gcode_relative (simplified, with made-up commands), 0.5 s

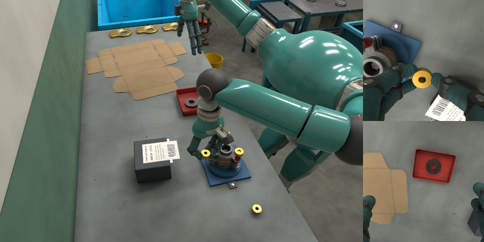R 400 -258 272, 0 0 -100, 0 100 0, 126, tips 0 -75 146, 12 74 147, -12 74 147. L 534 139 144, 2 0 -100, 99 15 2, 17, tips 0 18 145, 12 -16 146, -12 -16 147. Base. Camera 778 530 715, -29 -66 -70, -91 42 -1

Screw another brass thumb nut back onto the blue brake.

T2 G91 G1 X-78.9 Y-41.3 Z3.3 A-0.5 B0.1 C55.7 S2.2
